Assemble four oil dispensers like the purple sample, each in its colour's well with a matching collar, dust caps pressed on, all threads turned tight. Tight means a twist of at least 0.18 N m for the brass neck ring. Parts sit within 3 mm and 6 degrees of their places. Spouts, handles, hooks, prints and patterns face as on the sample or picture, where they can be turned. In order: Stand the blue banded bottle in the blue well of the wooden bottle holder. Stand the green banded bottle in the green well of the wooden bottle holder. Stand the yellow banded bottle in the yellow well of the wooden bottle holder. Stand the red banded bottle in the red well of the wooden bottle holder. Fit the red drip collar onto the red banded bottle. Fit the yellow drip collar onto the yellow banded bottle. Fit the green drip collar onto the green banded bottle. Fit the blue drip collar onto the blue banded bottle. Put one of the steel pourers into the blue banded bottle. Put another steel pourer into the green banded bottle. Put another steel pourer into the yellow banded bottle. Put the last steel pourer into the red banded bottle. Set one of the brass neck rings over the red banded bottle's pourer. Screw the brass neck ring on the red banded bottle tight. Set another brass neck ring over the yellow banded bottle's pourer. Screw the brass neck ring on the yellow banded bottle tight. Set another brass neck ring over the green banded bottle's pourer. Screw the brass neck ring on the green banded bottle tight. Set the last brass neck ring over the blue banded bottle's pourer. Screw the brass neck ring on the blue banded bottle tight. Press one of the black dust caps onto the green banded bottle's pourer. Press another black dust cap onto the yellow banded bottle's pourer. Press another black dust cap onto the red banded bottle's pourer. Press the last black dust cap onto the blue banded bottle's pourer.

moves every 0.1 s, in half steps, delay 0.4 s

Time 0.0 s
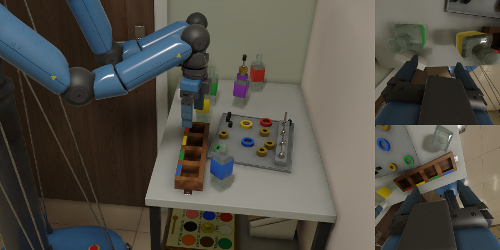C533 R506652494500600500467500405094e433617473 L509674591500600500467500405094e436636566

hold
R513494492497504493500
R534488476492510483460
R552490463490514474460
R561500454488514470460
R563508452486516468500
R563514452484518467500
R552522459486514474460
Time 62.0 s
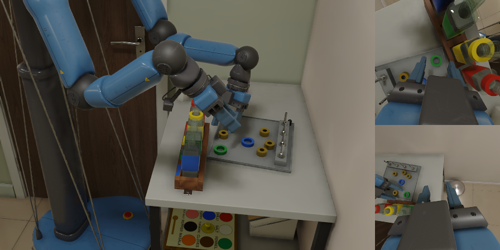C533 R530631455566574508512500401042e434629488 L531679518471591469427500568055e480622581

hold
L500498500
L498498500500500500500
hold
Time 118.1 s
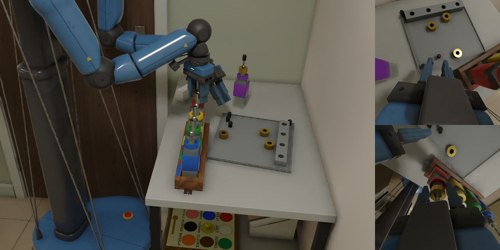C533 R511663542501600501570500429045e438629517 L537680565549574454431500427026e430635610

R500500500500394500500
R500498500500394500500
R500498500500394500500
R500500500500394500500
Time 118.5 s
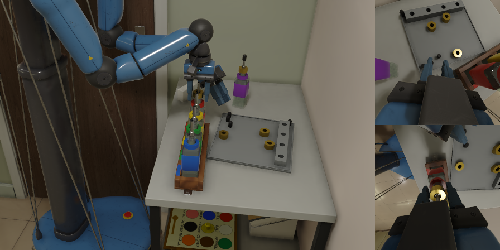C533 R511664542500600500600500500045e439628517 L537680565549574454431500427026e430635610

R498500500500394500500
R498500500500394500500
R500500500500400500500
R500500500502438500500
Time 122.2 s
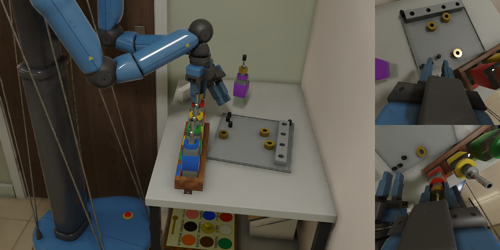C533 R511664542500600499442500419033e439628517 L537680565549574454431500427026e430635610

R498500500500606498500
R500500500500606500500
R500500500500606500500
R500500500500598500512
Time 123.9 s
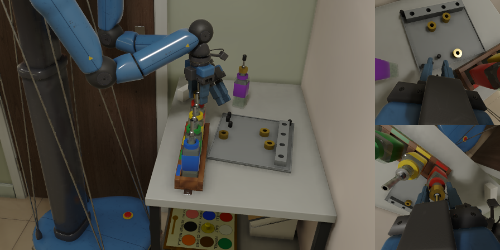C533 R511664542500600500431500572045e439629517 L537680565549574454431500427026e430635610

R500498500500396500500
R500498500500396500500
R500500500500394500500
R500500500500394500500
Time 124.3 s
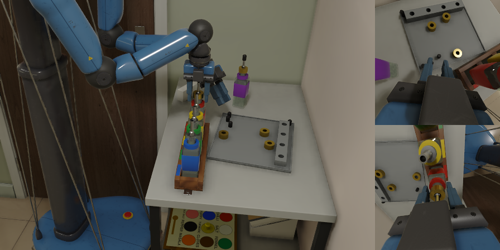C533 R511664542500600500400500500045e439629517 L537680565549574454431500427026e430635610

R500498500500394500500
R500498500500394500500
R500500500500396500500
R500500500500396500500
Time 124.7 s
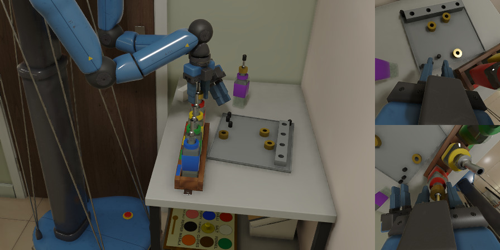C533 R511664542500600500431500427045e439629517 L537680565549574454431500427026e430635610

R498498500500394500500
R498498500500394500500
R500500500500394500500
R500500502498394500500
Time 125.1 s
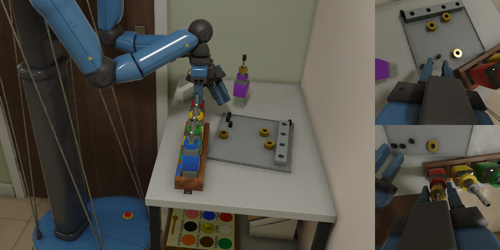C533 R512664542500600500506500400045e439629517 L537680565549574454431500427026e430635610

R500498502498396500500
R500498500500396500500
R500500500500394500500
R500500500500394500500
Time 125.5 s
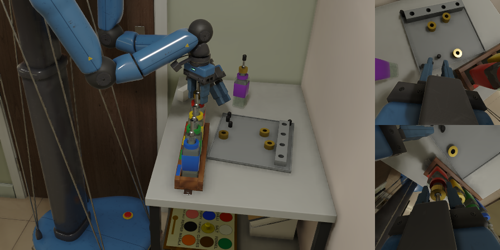C533 R511664542500600501577500436045e439629517 L537680565549574454431500427026e430635610

R500498500500394500500
R500498500500396500500
R500500500500396500500
R500500500500394500476
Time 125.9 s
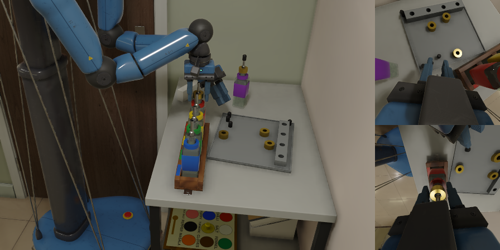C533 R511664542500600500599500511045e439629517 L537680565549574454431500427026e430635610

R500498500500394500500
R498498500500402500500
R498500500500440500500
R500500500500488500500
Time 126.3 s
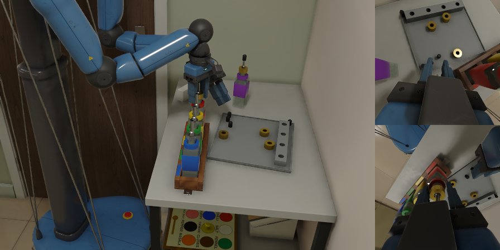C533 R511664542500600500560500580045e439628517 L537680565549574454431500427026e430635610

R500500500500542500500
R500500500500586500500
R500500500500602500500
R500500500500604500500
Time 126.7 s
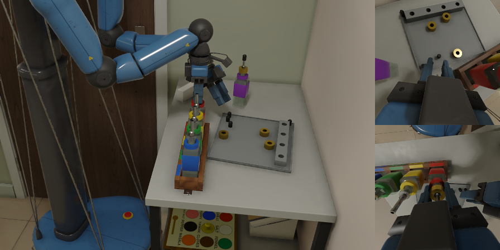C533 R511664542500600500498500600033e439628517 L537680565549574454431500427026e430635610

R500500500500606500500
R500500500500606500500
R500500500500606500500
R500500500500606500500
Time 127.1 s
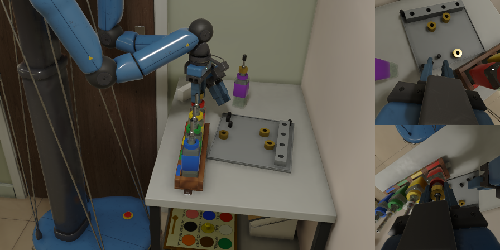C533 R511664542500600500549500587033e439628517 L537680565549574454431500427026e430635610

R498500500500606500500
R498500500500606500500
R500500500500606502500
R500500500502604502500
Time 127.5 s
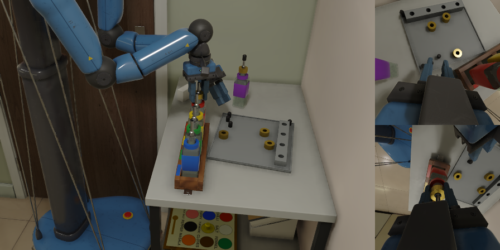C533 R511664542500600500597500524033e439629517 L537680565549574454431500427026e430635610

R498500500502604500500
R498500502500606500500
R498500502500606500500
R500500500502606500500
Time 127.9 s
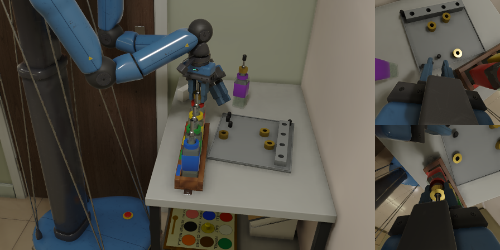C533 R512664542500600500584500446033e439629517 L537680565549574454431500427026e430635610

R500500500502606500500
R500500500500606500500
R500500502500606500500
R500500502500606500500
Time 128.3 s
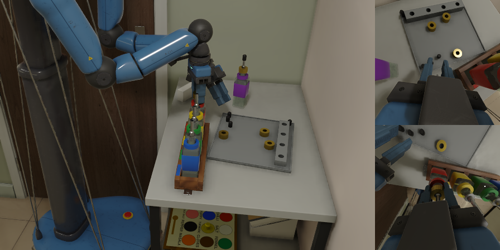C533 R511664542501600499519499402033e439629517 L537680565549574454431500427026e430635610

R500500500500604500500
R500500500502604500500
R500500500502606500500
R498500500500606500500
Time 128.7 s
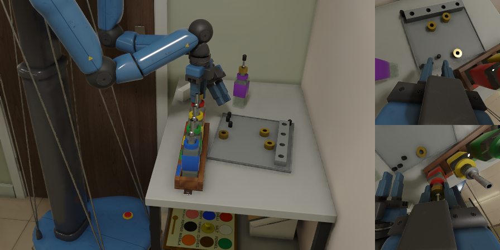C533 R511664542500600500442500419033e439629517 L537680565549574454431500427026e430635610

R498500502500606500500
R500500502500606500500
R500500500500606500500
R500500500500598500512
